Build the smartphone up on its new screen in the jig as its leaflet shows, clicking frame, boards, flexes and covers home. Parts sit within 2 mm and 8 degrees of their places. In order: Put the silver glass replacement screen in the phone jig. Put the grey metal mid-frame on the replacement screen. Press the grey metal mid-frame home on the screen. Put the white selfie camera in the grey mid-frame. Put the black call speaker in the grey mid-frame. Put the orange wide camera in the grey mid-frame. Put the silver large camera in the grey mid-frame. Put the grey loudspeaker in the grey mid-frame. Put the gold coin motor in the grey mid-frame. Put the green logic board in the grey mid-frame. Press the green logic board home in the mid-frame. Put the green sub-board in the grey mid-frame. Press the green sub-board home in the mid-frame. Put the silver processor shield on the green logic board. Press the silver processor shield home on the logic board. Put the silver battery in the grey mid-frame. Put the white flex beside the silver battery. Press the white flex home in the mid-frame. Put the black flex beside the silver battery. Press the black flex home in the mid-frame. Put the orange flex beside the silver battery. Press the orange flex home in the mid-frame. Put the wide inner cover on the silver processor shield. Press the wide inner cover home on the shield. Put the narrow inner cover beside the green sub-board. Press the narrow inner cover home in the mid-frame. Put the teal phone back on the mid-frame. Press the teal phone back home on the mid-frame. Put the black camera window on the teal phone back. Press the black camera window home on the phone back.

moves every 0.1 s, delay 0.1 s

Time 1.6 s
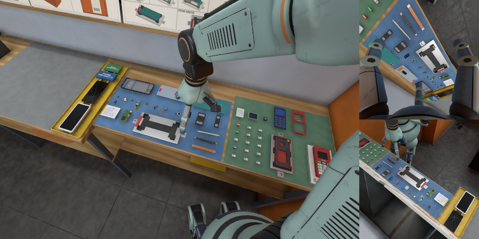C557 R511618334500600499401500489142t500418647i571541647m429541647e545508269

hold
B500501499
B500503498
B500507496
B500511494
B500514491
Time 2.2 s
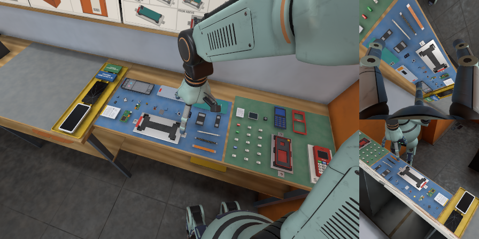C557 R511618334500600499401500489142t500418647i571541647m429541647e544508269

B500517489
B499520488
B499523486
B500526484
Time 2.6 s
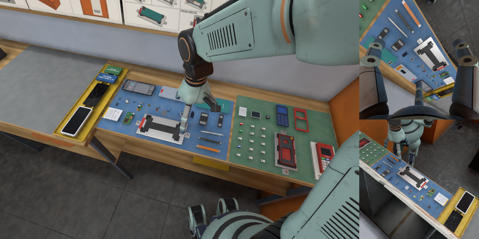C557 R511618334500600499401500489142t500418647i571541647m429541647e544508269

B500529483
B500531482
B500533480
B500535479
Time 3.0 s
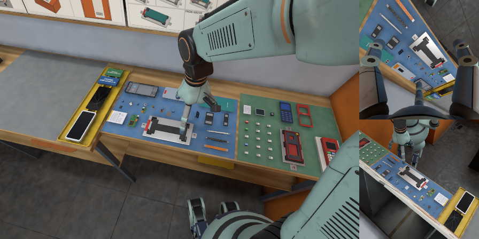C557 R511618334500600499401500489142t500418647i571541647m429541647e545508269

B500536478
B500537477
B499538476
B499539476
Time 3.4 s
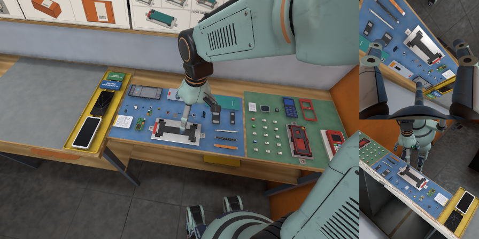C557 R511618334500600499401500489142t500418647i571541647m429541647e544508269

B500540476
B500539476
B500539476
B500539477
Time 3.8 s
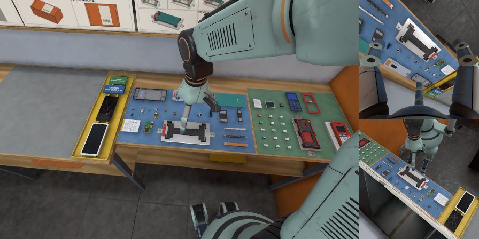C557 R511618334500600499401500489142t500418647i571541647m429541647e545507269

B500537478
B500536478
B500535478
B500533480
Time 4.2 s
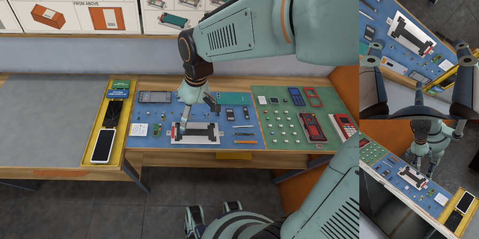C557 R511618334500600499401500489142t500418647i571541647m429541647e545508269

B500531481
B499529483
B499526484
B500523486
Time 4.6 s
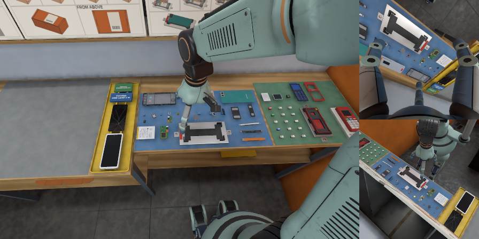C557 R511618334500600499401500489142t500418647i571541647m429541647e545507269

B500520488
B500517490
B500514491
B500510493
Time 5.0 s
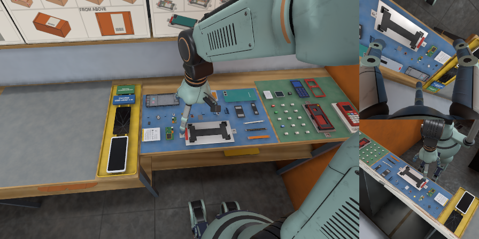C557 R511618334500600499401500489142t500418647i571541647m429541647e545507269

B500507496
hold
hold
hold
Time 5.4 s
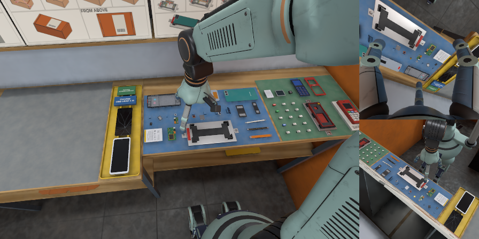C557 R511618334500600499401500489142t500418647i571541647m429541647e545507269

R502501504t500507500i494497500m506497500
R504503508t500512500i490494500m510494500
R508507515t500511500i490494500m510494500
R512510522t500509499i491495499m509495499
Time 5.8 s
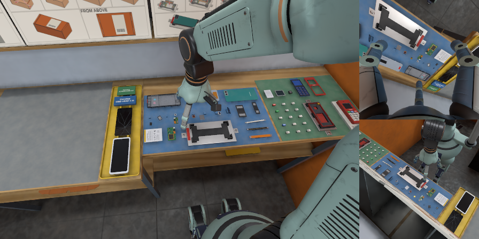C557 R512619336500600499401500489134t500425647i565538647m435538647e544508270

R513513525t500506500i497498500m503498500
R513515526t500503500i501500500m499500500
R514518526501501500500t500504502i487493501m513493501
R515520526t500499500i498499500m502499500
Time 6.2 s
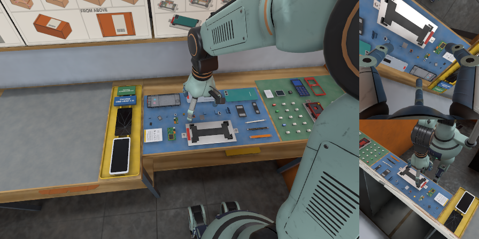C557 R517624346500600499401500489117t500434647i558534647m442534647e543512279

R514522526t500508501i488493501m512493501
R513523526t500499499i505503499m495503499
R514524527
R514524526t500496499
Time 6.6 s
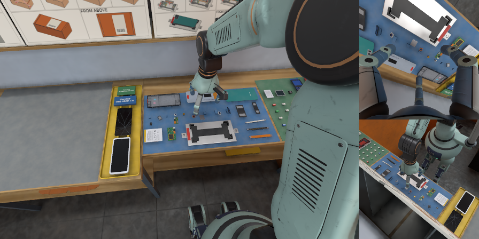C557 R523633357500600499401500490102t500439648i550529648m450529648e542518290

R514523526
R514523526
R514522526
R514521526
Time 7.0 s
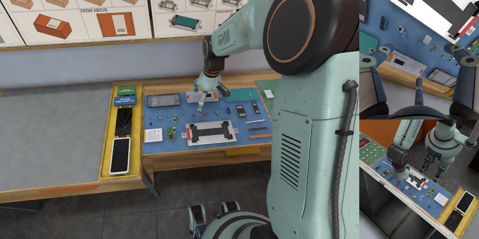C557 R529642367500600499401500490114t500435647i556532647m444532647e543527302

R514520526
R514518526501501500500
R513515523
R510512519
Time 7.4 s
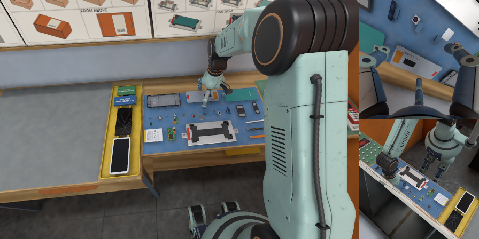C557 R535652379500600499401500490114t500435647i556532647m444532647e545537311

R506508512
R503505506
hold
R500501500501500500500
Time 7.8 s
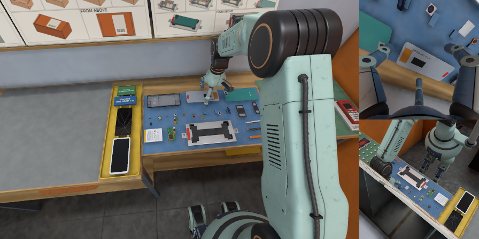C557 R539656386500600500400500491114t500435647i556532647m444532647e546542316

R500500500
hold
R500500500
R499502500
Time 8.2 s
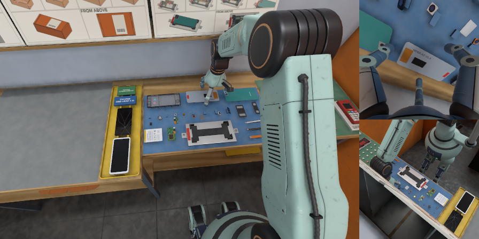C557 R539657386500600501400500491114t500435647i556532647m444532647e546542316

R499504501
R499507503500501499500
R498509505
R498509505
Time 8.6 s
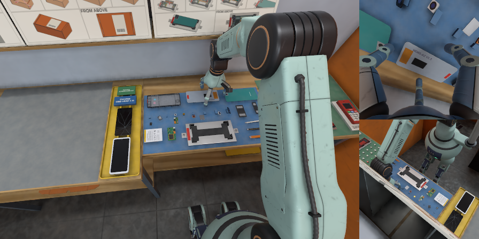C557 R538659387500600501400500491114t500435647i556532647m444532647e546543316

R499506504
R500504502
R500503501
hold
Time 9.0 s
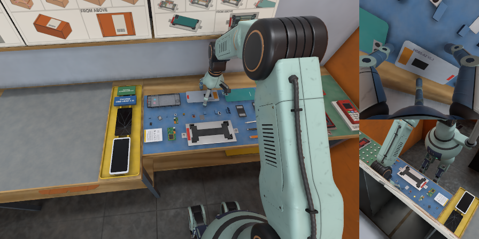C557 R538661388500600500400500491114t500435647i556532647m444532647e545546318

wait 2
Rt500507500i496498500m504498500
hold
Ri496497500m504497500
Rt500501500i496497500m504497500
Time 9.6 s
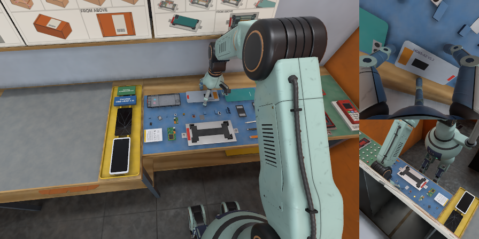C557 R538662388500600501400500492107t500440647i554531647m446531647e545546318

Ri496497500m504497500
Rt500496500i495498500m505498500
Rt500496500i495498500m505498500
Ri495498500m505498500
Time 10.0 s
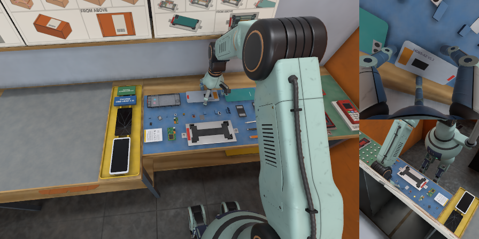C557 R538662388500600501400500492099t500439647i549528647m451528647e545546318

Ri496497500m504497500
Ri496497500m504497500
Ri496497500m504497500
Ri496498500m504498500
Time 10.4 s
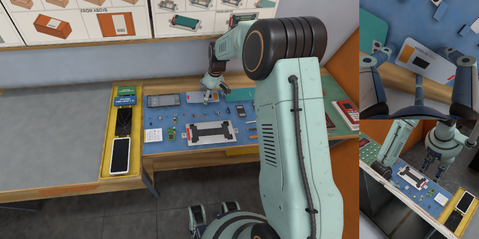C557 R538662388500600501400500492093t500437647i544525647m456525647e545546318

Ri496498500m504498500
Ri496498500m501500500
Rt500508500m504498500
Rt500511500i493496499m508496499
Rt500510500i493496499
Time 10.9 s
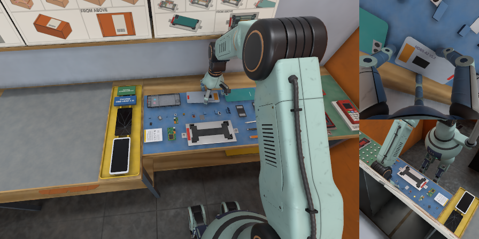C557 R538661388500600501400500492086t500441647i541523647m459524647e545546318

Rt500507500i492496499m508496499
Rt500506499i491496499m509496499
Rt500506499i491496499m510495499
Rt500506500i490495499m511495499
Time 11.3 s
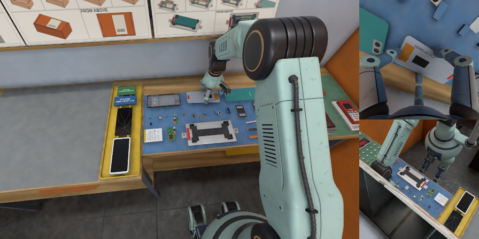C557 R538661388500600501400500492076t500449647i537521646m461522646e545546318

Rt500504500i489496498m512495498
Rt500503500i489496498
hold
R500501500
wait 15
R501498499
R501496497
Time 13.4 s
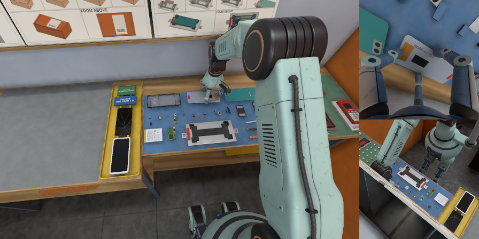C557 R538661388500600500400501492072t500453646i537519646m462520646e545546318

R501495493
R501495489
R501492487
R501489483500499500500
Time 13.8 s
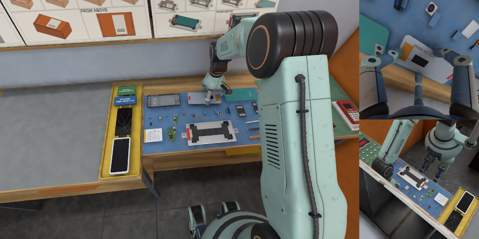C557 R538659385500600501400501492072t500453646i538518646m462519646e546543316

R502490472
R503492462499498500500
R504495455499498500500
R503498462
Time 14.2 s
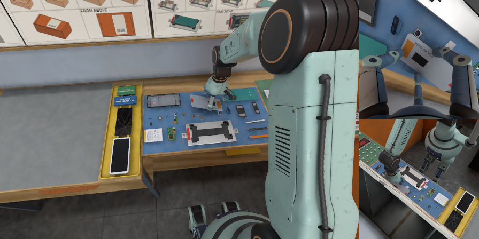C557 R539655374500600501401501490068t500456646i537517646m463518646e546534309

R501500481499499500500
R500501496
hold
R500500500500500500500
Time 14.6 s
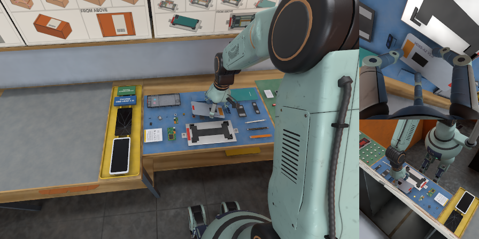C557 R540655364500600500401500488068t500456646i537517646m463518646e547528304

hold
hold
hold
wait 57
R499499500501500497500
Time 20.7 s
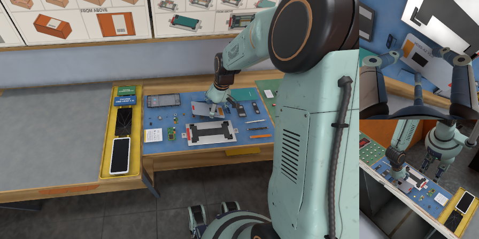C557 R540655364500600500401500488068t500456646i537517646m463518646e547528304

R498498500501499493500
R497497499501499490500
R497496499502499488500
R498496498502499487500
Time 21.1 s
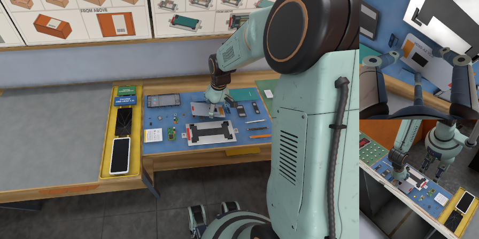C557 R540654364509600502401509487068t500456646i537517646m463518646e544528303

R498497495502499488500
R498498489502499489500
R498499483502499491500
R500501475
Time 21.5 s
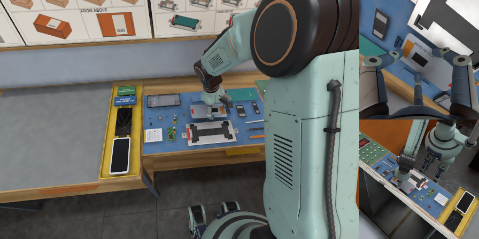C557 R539653361526596505405527486068t500456646i537517646m463518646e539527301

R502503468
R503503464
R502503466
R501503471
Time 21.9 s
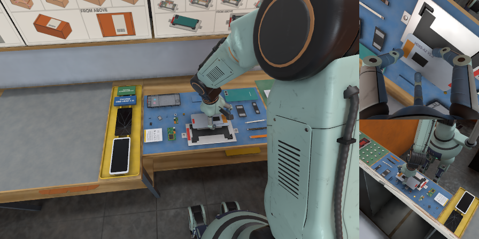C557 R540653349530595507406531486068t500456646i537517646m463518646e538523296

R501503479
R501502487
R501501493
hold
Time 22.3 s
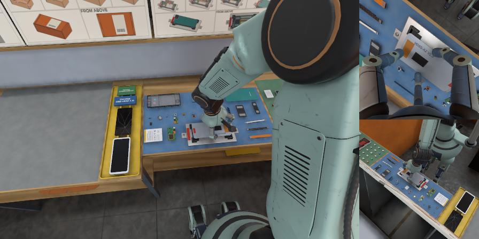C557 R540654339530595507406531486068t500456646i537517646m463518646e539520293

R500500499
hold
hold
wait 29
R499504500
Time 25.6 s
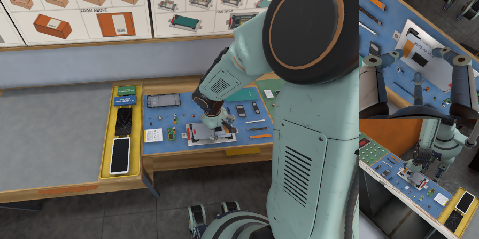C557 R541654338530595506406531486068t500456646i537517646m463518646e539520292

R498507501499500499500
R499506501
R501505500500500500500
R502503500
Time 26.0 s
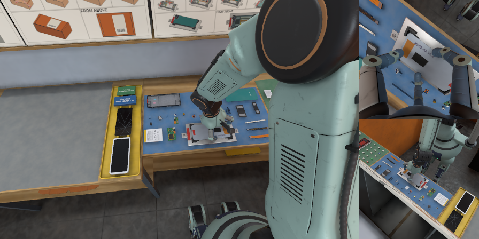C557 R540657338531595505406532486068t500456646i537517646m463518646e538522294

R501502500
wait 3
Ri490498499m510498498
Rt500497500i496502500m504501499
Rt500493501i505507501m496506501
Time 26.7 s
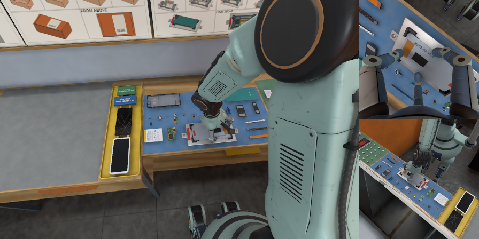C557 R541658338531595506406531486068t500456646i537517646m463518646e538522295

Rt500491500i510510500m491509500
Rt500493500i511510500m490509500
Ri511510500m491507500
Ri504504500m496502500
